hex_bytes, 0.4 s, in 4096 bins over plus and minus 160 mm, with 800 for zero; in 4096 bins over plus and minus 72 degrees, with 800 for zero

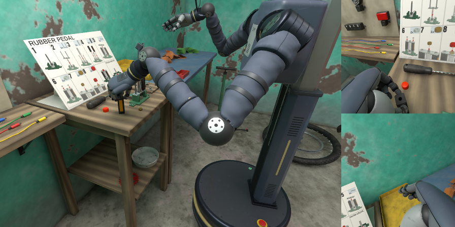R -6 101 1181, -74 57 -36, -48 -7 88, 96, tips 15 -12 123, 21 106 124, 4 106 125, -13 107 122, -28 104 102. L -190 318 713, -11 91 41, 97 0 25, 11, tips 15 -28 124, 15 -65 126, 6 -43 74, -10 -40 66, -22 -39 59. Base. Camera 1190, 1 48 88, 100 -3 0

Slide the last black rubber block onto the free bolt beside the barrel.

800800800800800800000800800800800800800800800800800800800800800800800800800800800800FFF80C7827DB8128807DB8028007BF8018007C68068017D5800800800
